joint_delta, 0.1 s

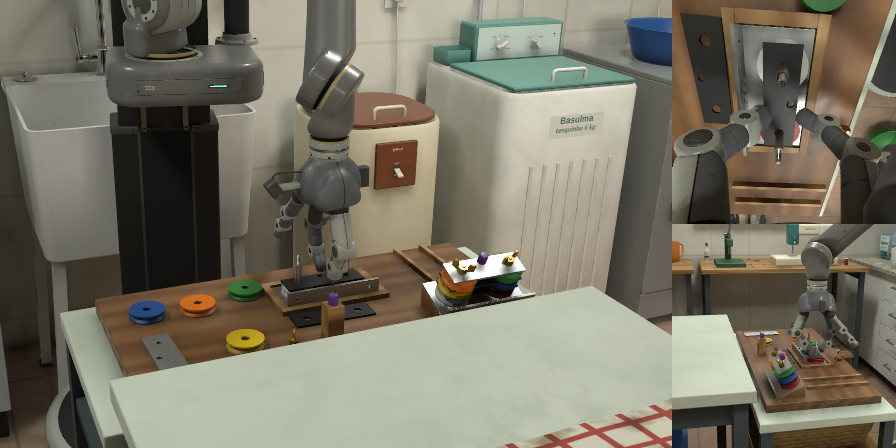R joints -51 55 -42 97 34 55 141, 594 209 868, 0 1 -100, -98 -20 0, 25, tips 0 -25 176, 30 124 158, 0 23 178, -30 122 160. Torso joints 809. Camera 1827 -81 1439, -90 22 -37, 23 97 3

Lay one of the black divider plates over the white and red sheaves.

R495486491503486512499503t500498500i500501499m500502500r500504497
